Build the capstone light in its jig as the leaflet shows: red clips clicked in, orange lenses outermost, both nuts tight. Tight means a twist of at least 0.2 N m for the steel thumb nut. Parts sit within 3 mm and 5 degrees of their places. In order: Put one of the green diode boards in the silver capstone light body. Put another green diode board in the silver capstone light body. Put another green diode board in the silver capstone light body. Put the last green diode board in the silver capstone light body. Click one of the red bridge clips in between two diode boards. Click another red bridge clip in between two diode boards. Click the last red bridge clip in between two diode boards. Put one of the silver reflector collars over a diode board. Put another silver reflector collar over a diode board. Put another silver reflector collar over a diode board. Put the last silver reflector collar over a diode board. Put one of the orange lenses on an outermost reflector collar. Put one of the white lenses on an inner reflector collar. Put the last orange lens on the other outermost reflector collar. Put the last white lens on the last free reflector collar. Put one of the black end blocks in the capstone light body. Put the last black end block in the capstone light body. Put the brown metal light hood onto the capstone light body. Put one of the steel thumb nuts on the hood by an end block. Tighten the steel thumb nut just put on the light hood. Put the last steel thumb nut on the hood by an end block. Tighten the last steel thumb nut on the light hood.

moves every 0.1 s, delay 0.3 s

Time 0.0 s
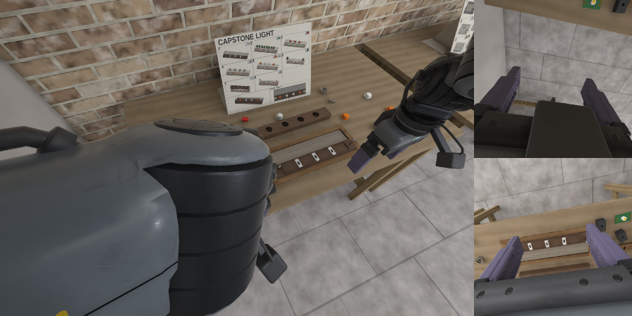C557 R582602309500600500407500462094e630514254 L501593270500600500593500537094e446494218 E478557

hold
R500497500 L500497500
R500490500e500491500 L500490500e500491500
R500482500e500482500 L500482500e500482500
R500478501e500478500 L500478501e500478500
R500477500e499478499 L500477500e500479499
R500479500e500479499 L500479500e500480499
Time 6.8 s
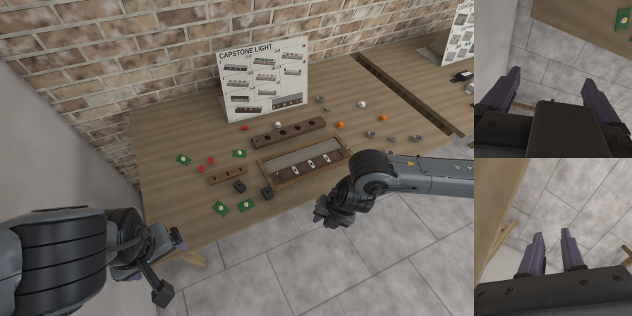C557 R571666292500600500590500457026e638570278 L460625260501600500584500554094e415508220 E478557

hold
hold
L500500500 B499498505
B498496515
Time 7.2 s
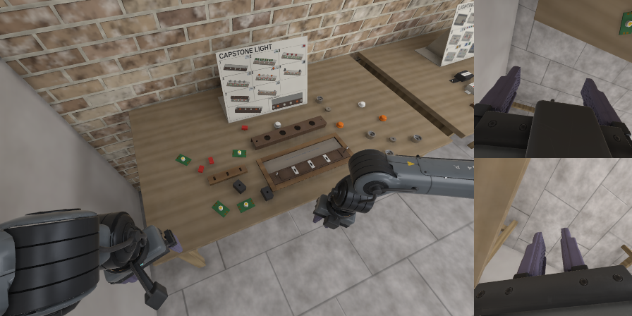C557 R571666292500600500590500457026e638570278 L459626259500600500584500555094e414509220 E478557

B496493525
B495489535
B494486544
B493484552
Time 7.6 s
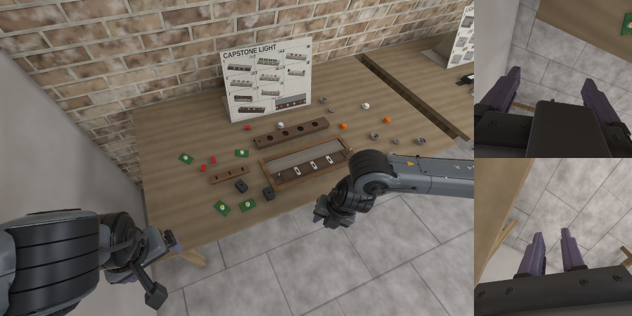C557 R571666292500600500590500457026e638571278 L459626259500600500584500555094e414509220 E478557

B492482559
B491480566
B490478571
B490477574
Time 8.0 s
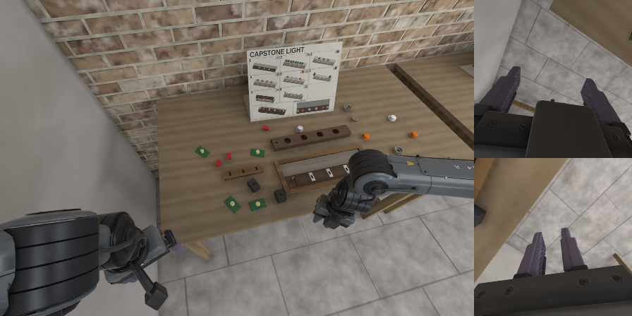C557 R571666292500600500590500457026e638570278 L459626259500600500584500555094e414509220 E478557

B490476576
B490476578
B490476577
B490477575
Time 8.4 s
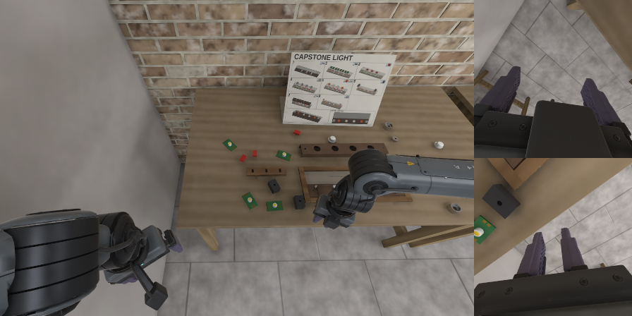C557 R571666292500600500590500457026e638570278 L459626259500600500584500555094e414509220 E478557

B490478572
B491479568
B492480563
B493483555
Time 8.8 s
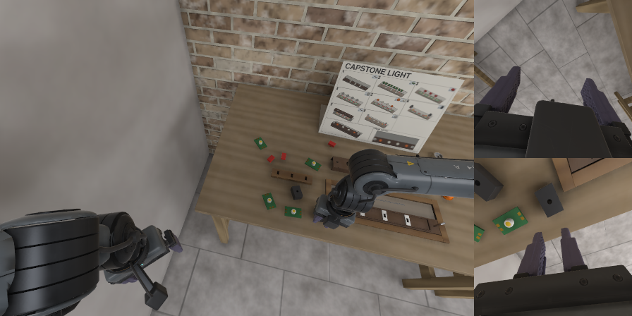C557 R571666292500600500590500457026e638570278 L459626259500600500584500555094e414509220 E478557

B493486547
B494488539
B496491529
B498494519
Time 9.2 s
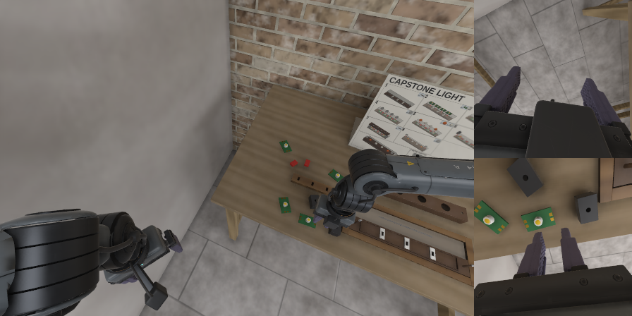C557 R571666292500600500590500457026e638570278 L459626259500600500584500555094e414509220 E478557

B499498509
hold
hold
hold
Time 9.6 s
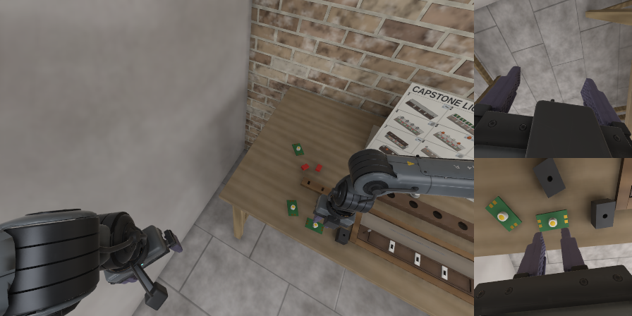C557 R571666292500600500590500457026e638570278 L459626259500600500584500555094e414509220 E478557

hold
hold
hold
E488502
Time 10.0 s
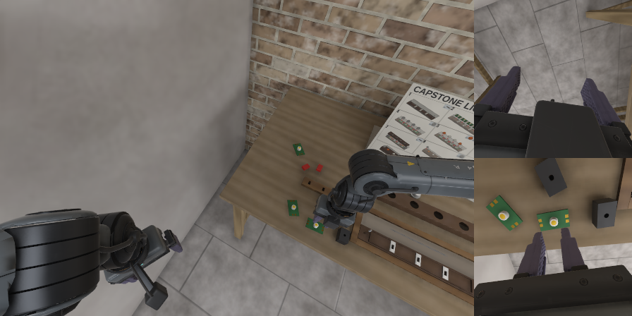C557 R571666292500600500590500457026e638570278 L459626259500600500584500555094e414509220 E478557

E462507
E430513
E407517
E404518
E422515
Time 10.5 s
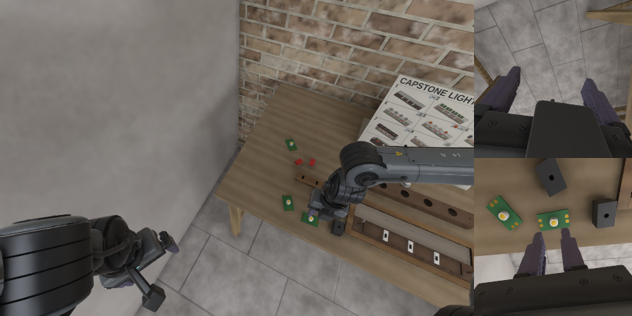C559 R562665301500600500595500470026e630570296 L455625253500600500576500565094e416508208 E470559

E452509
hold
hold
hold
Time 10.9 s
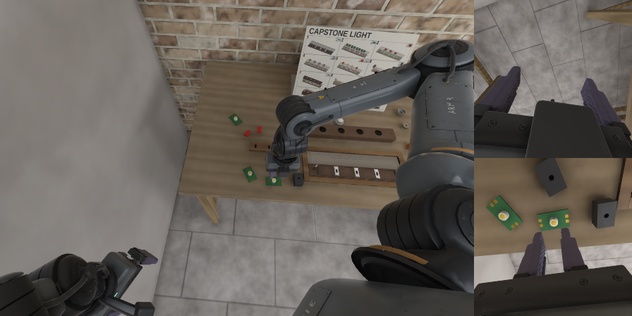C563 R533664318500600500600500505026e598569337 L450624236500600500548500588094e429507180 E450563

hold
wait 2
R501510501
R501521502
R501526502500501500500
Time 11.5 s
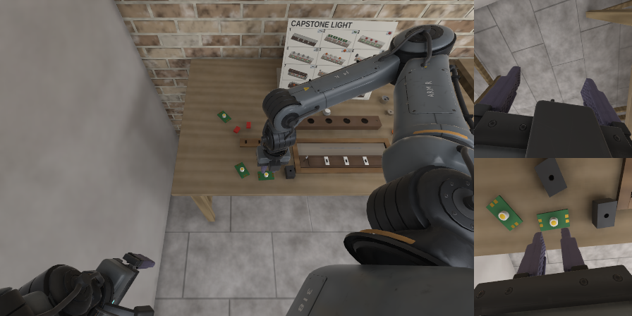C563 R531664319500600500600500508026e595569340 L450624235500600500545500589094e430507178 E448563

R501526502
R501522501
R500516500
R500508500
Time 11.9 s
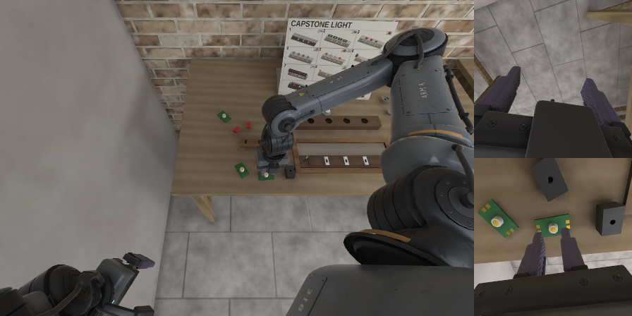C563 R531673319500600500600500507026e593572341 L450624235500600500545500589094e430507178 E448563

hold
hold
R500500500
R500500500500500500474
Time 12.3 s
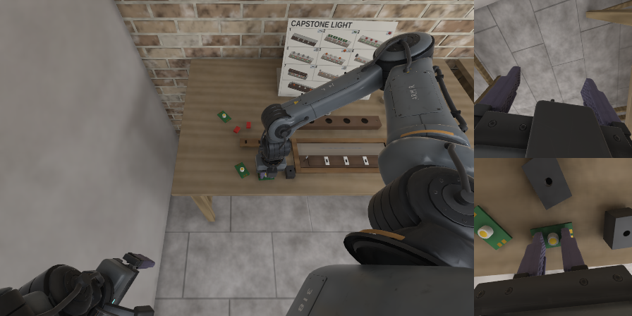C563 R531679320500600500600500507026e592573341 L450624235500600500545500589094e430507178 E448563

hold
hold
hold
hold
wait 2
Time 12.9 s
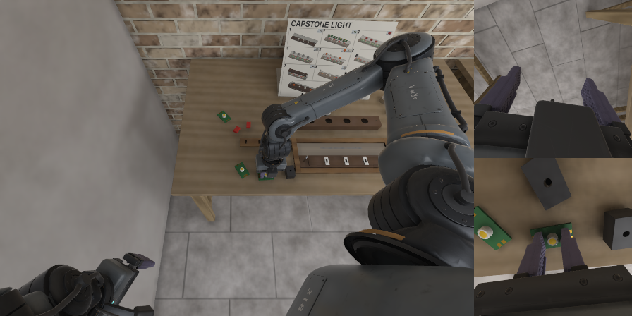C563 R531679320500600500600500507015e592573341 L450624235500600500545500589094e430507178 E448563

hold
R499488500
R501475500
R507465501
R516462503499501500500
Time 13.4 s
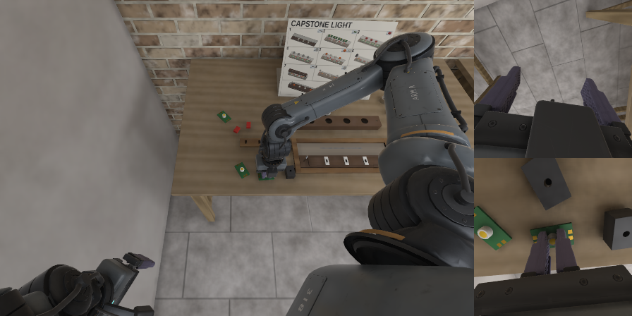C563 R531677319500600500600500507014e593572341 L450624235500600500545500589094e430507178 E448563

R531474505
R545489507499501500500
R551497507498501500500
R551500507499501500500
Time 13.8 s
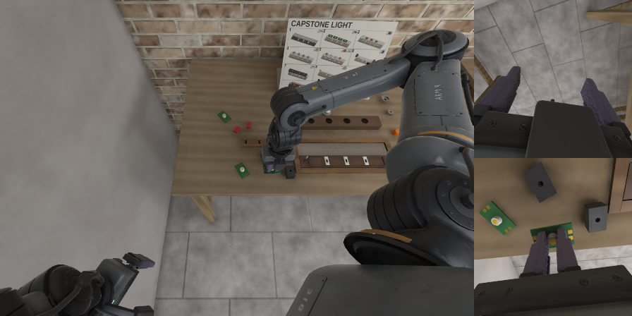C563 R539662321499600499600501506015e606569335 L450624235500600500545500589094e430507178 E448563

R550501508499501500500
R550500508499501500500e538485456 Le500500500
R551499509499501500500e531478458
R551499509500501500500
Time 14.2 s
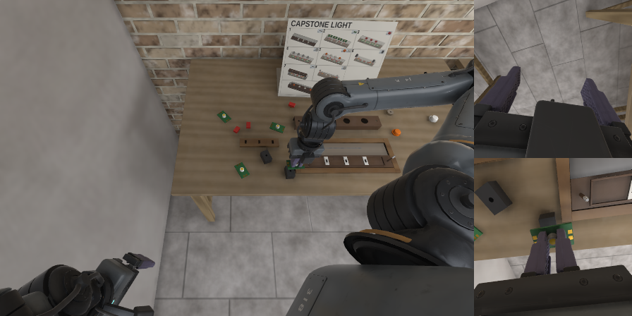C563 R561662324499600497600501505014e630568316 L450624235500600500545500589094e430507178 E448563

R550500509500501501500
R550500508499501501500
R551500508499501500500e512492468
R551500508499501500500e510493471
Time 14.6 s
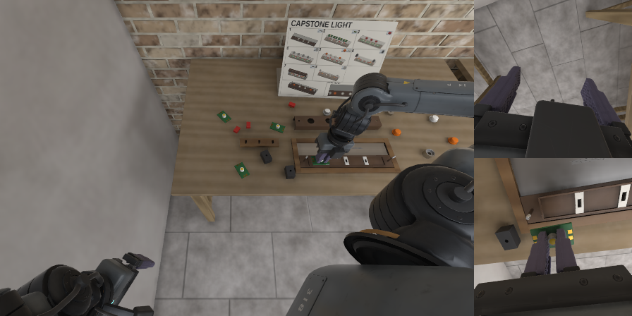C563 R584661328498600496600502503014e642560297 L450624235500600500545500589094e430507178 E448563

R550500508499501500500e507494476
R548502508499502500500
R539514507
R529525505
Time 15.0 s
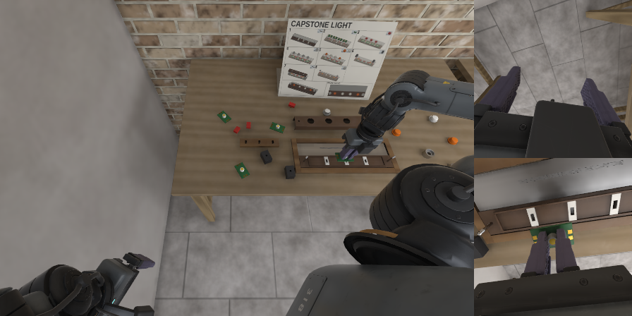C563 R606661332497600495600503501014e646557284 L450624235500600500545500589094e430507178 E448563

R515525503500500500500
R504519501e499510506
R500511500
hold
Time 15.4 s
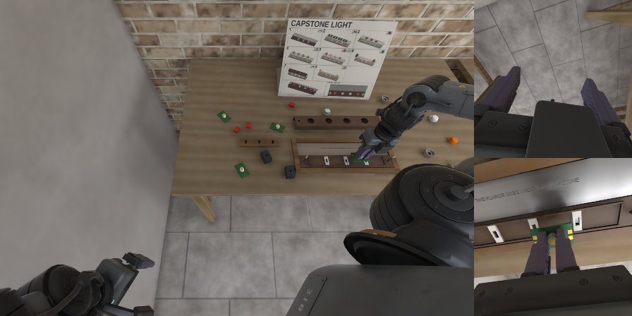C563 R620670334496600494600504500014e647558284 L450624235500600500545500589094e430507178 E448563

hold
hold
R499503500
R498507500
R498506501
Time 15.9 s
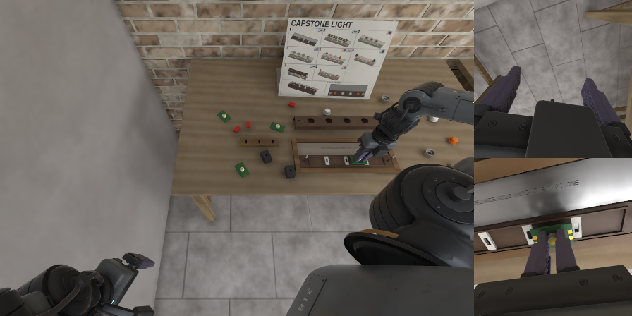C563 R620672334497600494600503500014e647559284 L450624235500600500545500589094e430507178 E448563

R499504501
R501502501
R503501502
R502501501502500499500
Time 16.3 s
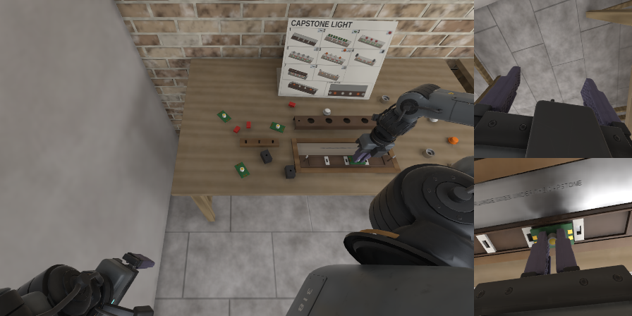C563 R619675334497600494600503500014e646560286 L450624235500600500545500589094e430507178 E448563

R500502501504500498500
R500503501504500498500
R500502501504500499500
R500501500
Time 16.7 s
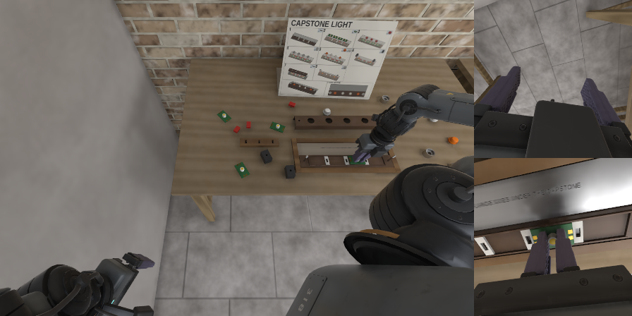C563 R620675335498600496600502500014e646560285 L450624235500600500545500589094e430507178 E448563

hold
hold
hold
R500500500500500499510
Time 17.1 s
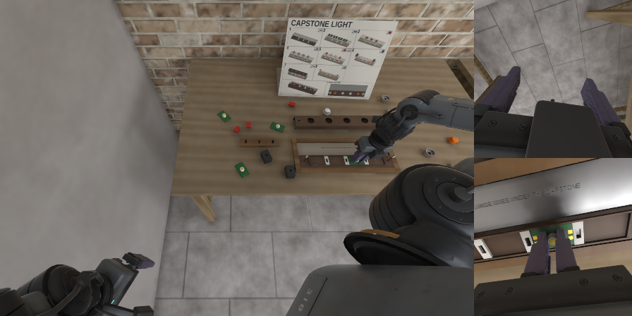C563 R620676335499600500600501500014e647560283 L450624235500600500545500589094e430507178 E448563

R500500500500500499509
hold
hold
hold
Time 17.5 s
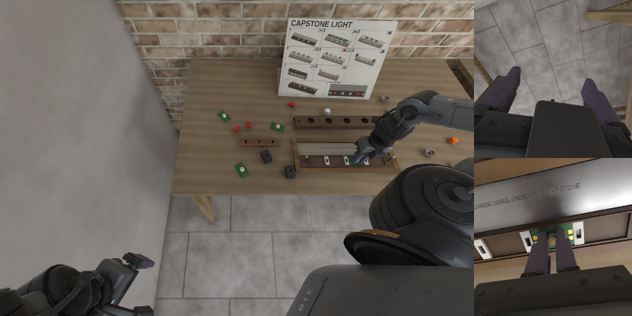C563 R620676334500600500600500500014e647560284 L450624235500600500545500589094e430507178 E448563

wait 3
R500487500
R497474502500501500500e502491491
R486470508500504500500e499495500
R472474516500507500500e497499512
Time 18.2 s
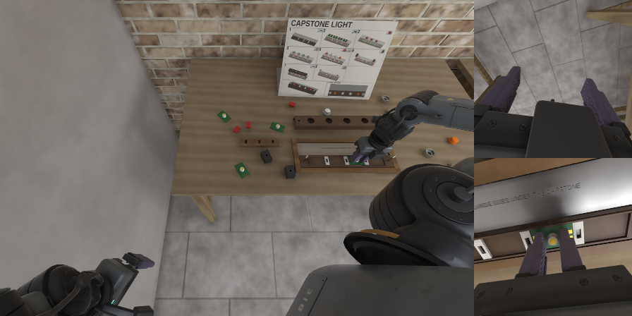C563 R620676334500600500600500500023e647559283 L450624235500600500545500589094e430507178 E448563

R461485522500507500500e492506528
R455496526500507500500e486510541
R452501527500507500500e482511545
R453502526500507500500e480511543
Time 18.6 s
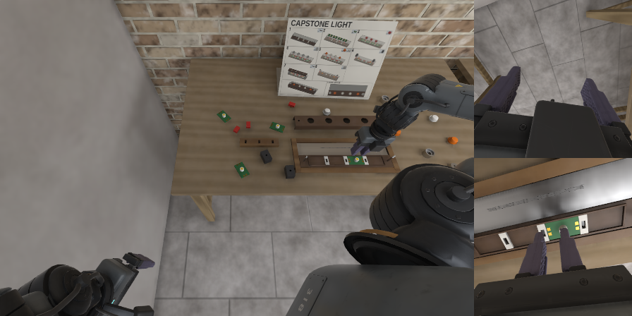C563 R611664339500600500600500493023e645559287 L450624235500600500545500589094e430507178 E448563

R453502526500507500500e477511542
R453501526500506500500e472510542
R453501526500506500500
R454501526500507500500
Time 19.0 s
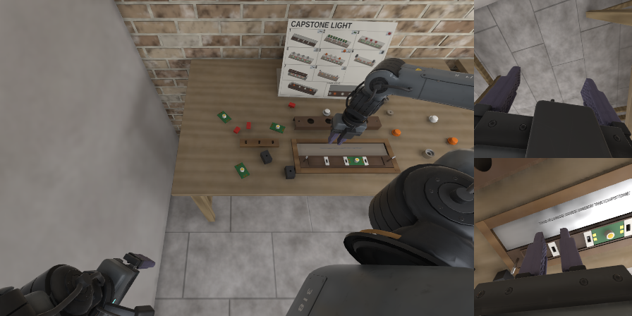C563 R590665351500600500598500482023e636564307 L450624235500600500545500589094e430507178 E448563

R454501526500507500500
R454501526500506500500
R455501525500506500500
R459501522501506500500
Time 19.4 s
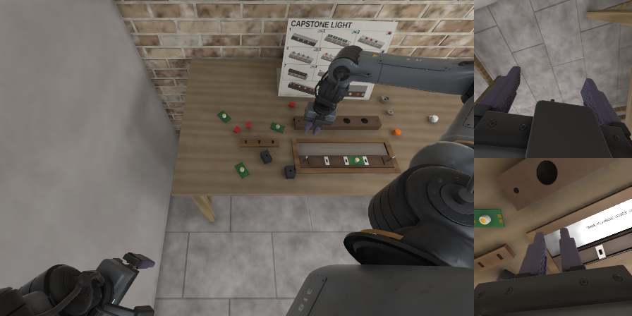C563 R570665363500600500596500472023e621567324 L450624235500600500545500589094e430507178 E448563

R470501517501504500500
R481501511500502500500
R491500505500501500500
hold
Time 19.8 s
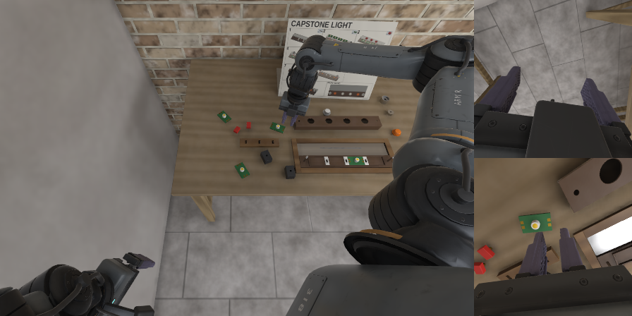C563 R551665373500600500593500463023e605570335 L450624235500600500545500589094e430507178 E448563

hold
hold
hold
R500510501500502500503
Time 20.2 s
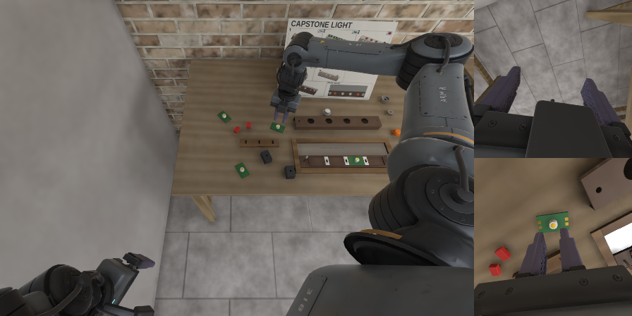C563 R547665375500600500592500462023e603570336 L450624235500600500545500589094e430507178 E448563

R501520501500503500500
R500524500500503500500
R500523500500503500500
R501520500
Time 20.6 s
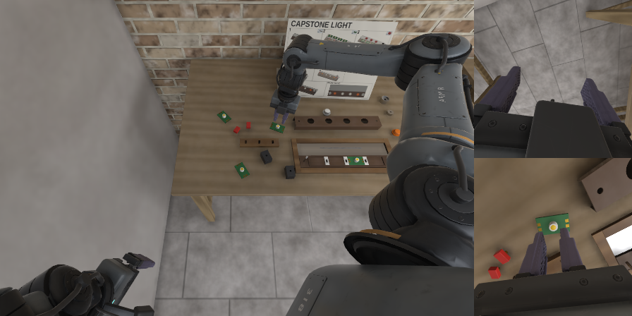C563 R547670375500600500592500460026e602571337 L450624235500600500545500589094e430507178 E448563

R501515500
R500508500
hold
hold
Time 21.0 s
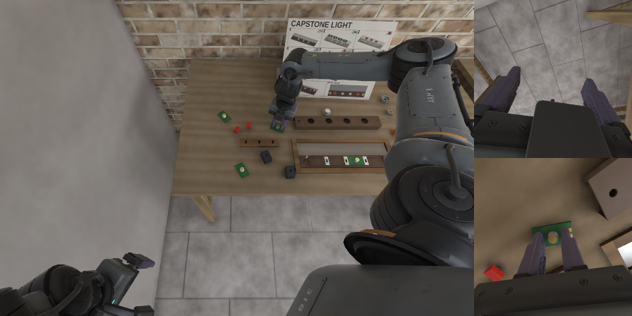C563 R547679375500600500590500457026e599573338 L450624235500600500545500589094e430507178 E448563

hold
R500499500500500500474
hold
R500500500
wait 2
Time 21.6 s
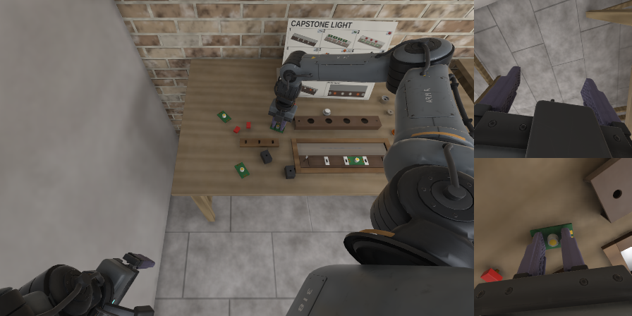C563 R547679375500600500590500457026e599574338 L450624235500600500545500589094e430507178 E448563

hold
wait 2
R500488500
R501475499
R506465497500497501500
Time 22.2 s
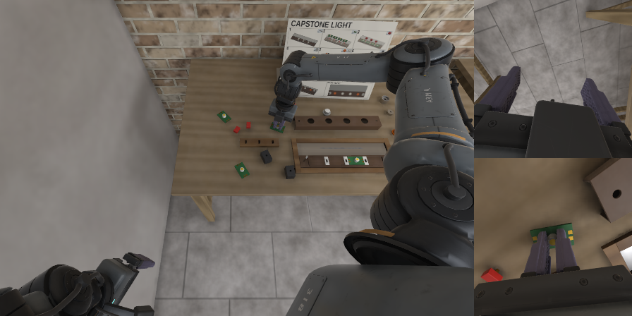C563 R547679375500600500590500457014e599574338 L450624235500600500545500589094e430507178 E448563

R515462493499494501500
R529474487499494500500
R540489482499494500500
R546498479499494501500e538495472
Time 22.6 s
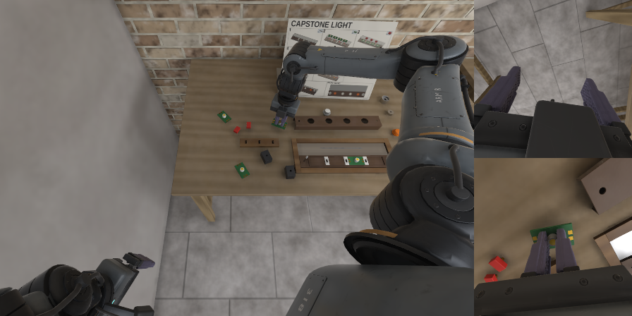C563 R549667374499600500592501460014e607570334 L450624235500600500545500589094e430507178 E448563

R547500479499495501500e538497469 Le500501498
R547500479499495501500e534497467
R546500480499494501500e531495466
R546501479499494500500e528495466
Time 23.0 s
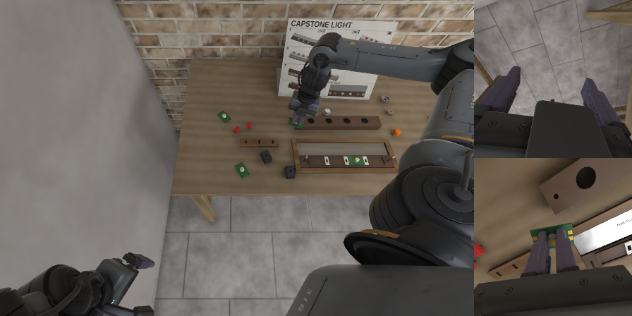C563 R567661366498600499595501469014e623566322 L450623235500600500545500589094e430507178 E448563

R547500479499495500500
R547500479499495501500
R546500480499495501500e521492464
R546500480499495500500e517493466
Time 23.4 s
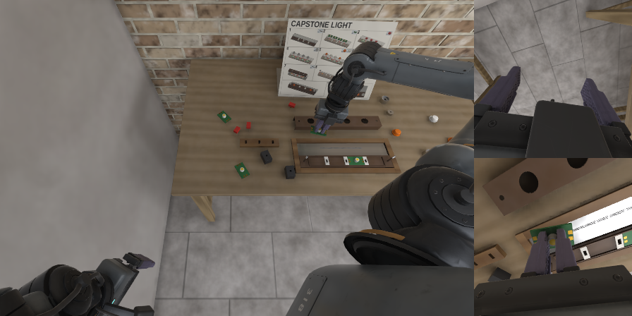C563 R588662357498600498597502477014e636564307 L450624235500600500545500589094e430507178 E448563

R546500479499494500500e514491467
R547500479499494500500e511491469
R547500480499495501500e510491469
R546501480499495501500e507490473
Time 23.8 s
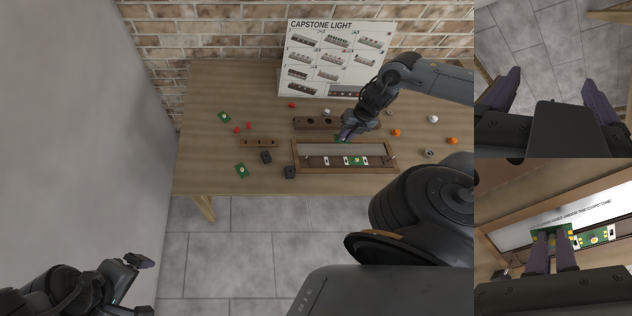C563 R608662348497600496599503485014e644561291 L450624235500600500545500589094e430507178 E448563

R545503480499495500500e506491475
R537514484500494500500
R526525488499495500500
R513526494499497500500
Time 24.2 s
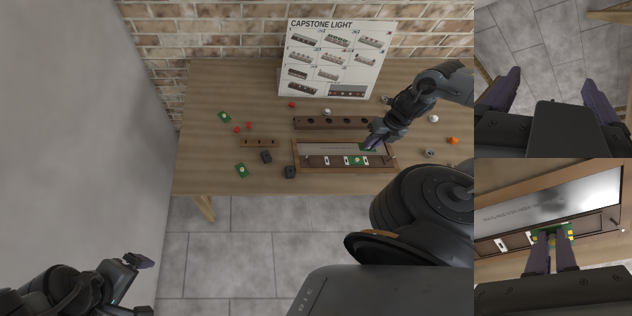C563 R629662339496600495600504494014e648557279 L450624235500600500545500589094e430507178 E448563

R504519499
R500510500
hold
R500500500
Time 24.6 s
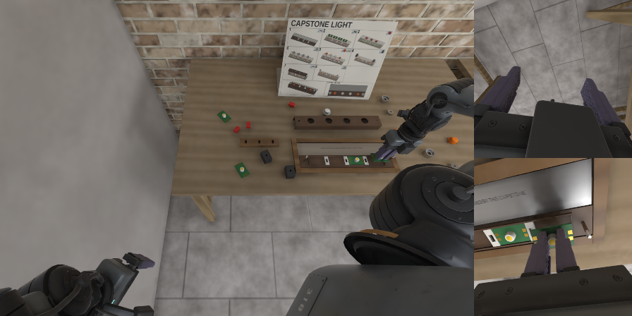C563 R639672334496600493600504500014e648559280 L450624235500600500545500589094e430507178 E448563

hold
R500500500
R499503500
R498505500500499500500
R499505500
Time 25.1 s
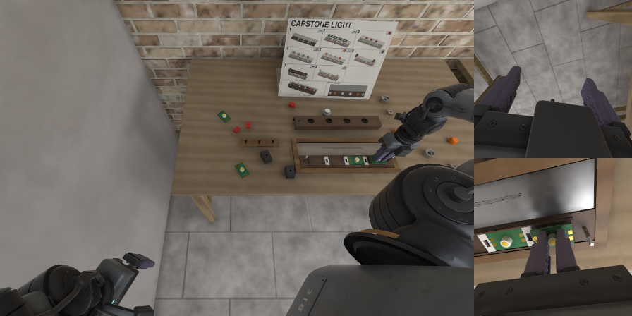C563 R639673334496600493600504500014e648560280 L450624235500600500545500589094e430507178 E448563

R500504500e501506498
R501502501e501505498
R502500502501500500500e500500500
R502501502502500499500e501499497
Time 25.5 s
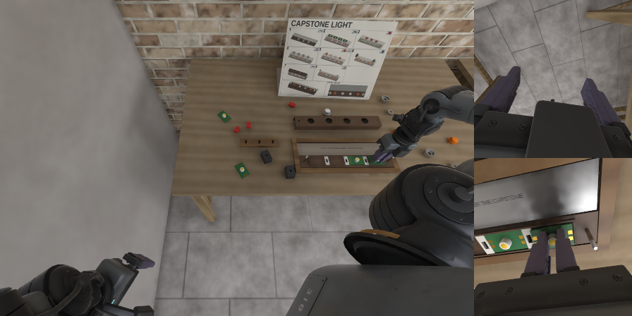C563 R638675335496600493600504501014e648561281 L450624235500600500545500589094e430507178 E448563

R501502501504500498500
R501502501504500497500
R501502501504500497500
R501502500
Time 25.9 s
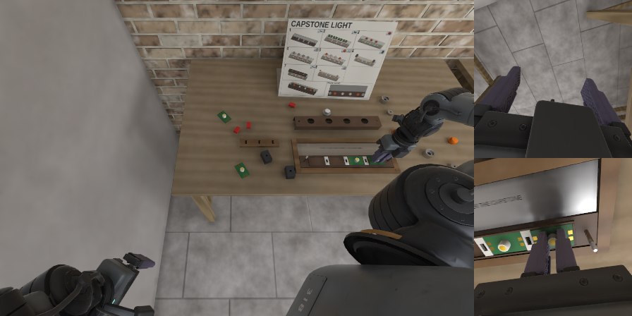C563 R639676335497600496600503500014e648562279 L450624235500600500545500589094e430507178 E448563

hold
R500501500
hold
hold
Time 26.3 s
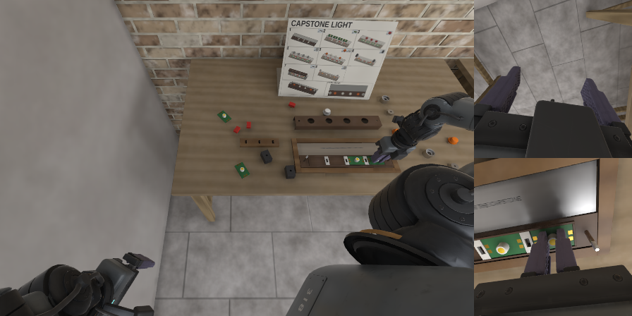C563 R639677335500600500600500500014e648562277 L450624235500600500545500589094e430507178 E448563

R500501500500500500510
R500501500500500500509
hold
hold
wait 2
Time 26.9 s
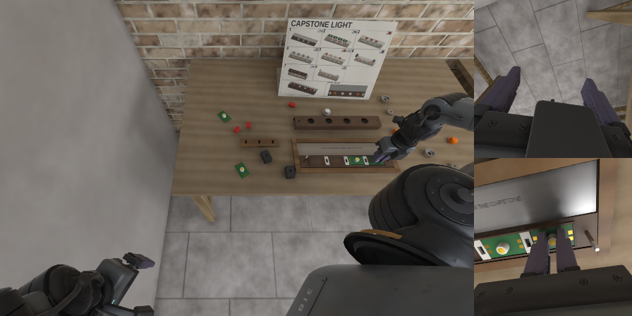C563 R639677335500600500600500500023e648562277 L450624235500600500545500589094e430507178 E448563

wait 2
R500487500
R497473499500502500500
R485468499500507500500e501488489
R471471498500512500500e501494491
R457484497500513500500e500501501
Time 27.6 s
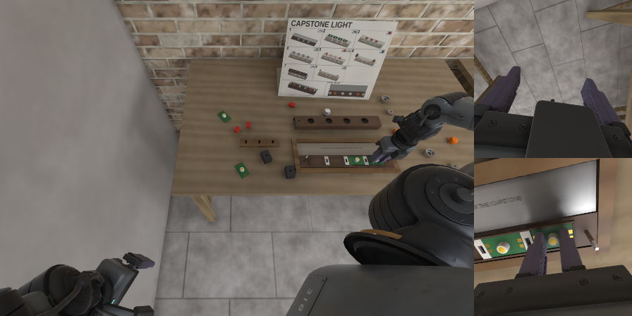C563 R639673335500600500600500500023e649558275 L450624235500600500545500589094e430507178 E448563

R449496496500513500500e499507510
R446501496500512500500e498509517
R447501496500512500500e495510524
R446501496500512500500e493511529
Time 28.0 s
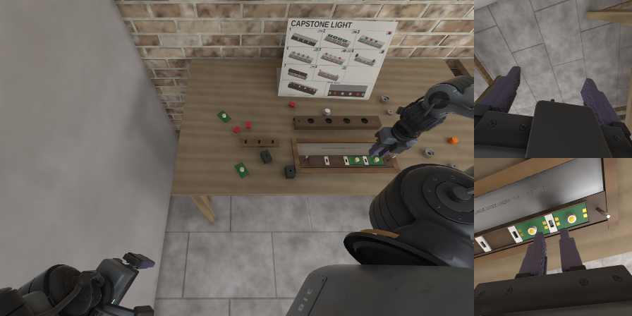C563 R624664334500600500599500483023e649558275 L450624235500600500545500589094e430507178 E448563

R446501496500512500500e492512531
R446501496500512501500
R446502496500512501500
R447501496500511500500
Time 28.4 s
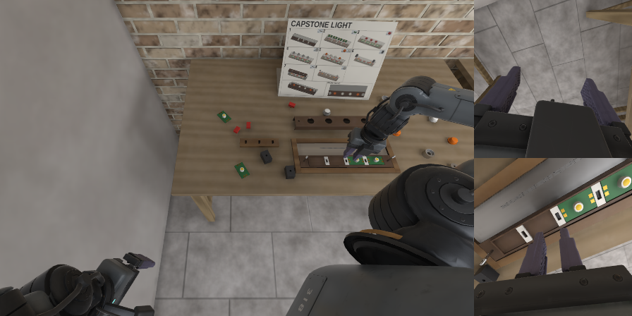C563 R600664332501600501594499465023e646563287 L450624235500600500545500589094e430507178 E448563

R446501496499511500500
R446501496500512500500
R447501496500513500500
R447501495500512501500
